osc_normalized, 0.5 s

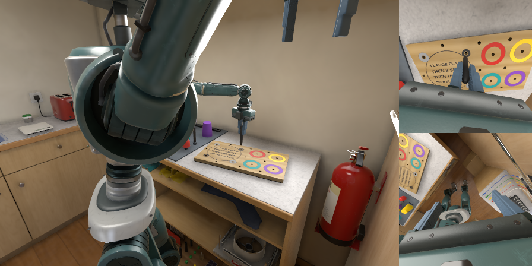R 360 -209 1374, 0 0 -100, 0 -100 0, 110. L 532 320 964, 0 0 -100, 44 -90 0, 14. Base. Camera 53 -533 1341, 26 89 -37, 96 -29 -2

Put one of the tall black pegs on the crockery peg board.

[0.000, 0.000, 0.000, 0.000, 0.000, 0.000, -1.00, 0.008, -0.005, -0.048, 0.000, 0.000, 0.000, 0.99, 0.000, 0.000, 0.000]
